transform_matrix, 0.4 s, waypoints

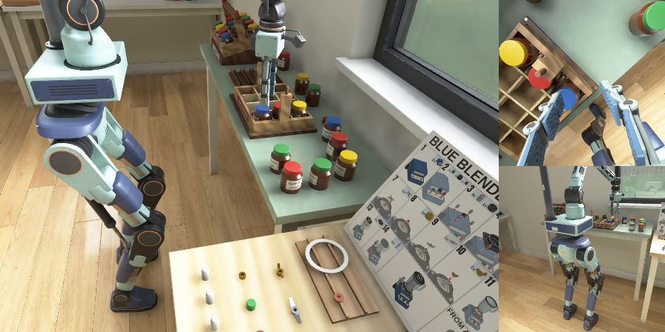R 511 -124 945, 2 -1 -100, -44 -90 0, 60. Base. Camera 263 -1040 1395, 18 78 -60, 98 -19 4
matrix: 0.899 -0.438 0.017 0.511 -0.438 -0.899 -0.011 -0.124 0.020 0.003 -1.000 0.945; gripper: 0.060
base: 0.000 0.000 0.000

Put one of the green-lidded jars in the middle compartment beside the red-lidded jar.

matrix: 0.899 -0.437 0.011 0.515 -0.437 -0.899 0.001 -0.281 0.010 -0.005 -1.000 0.943
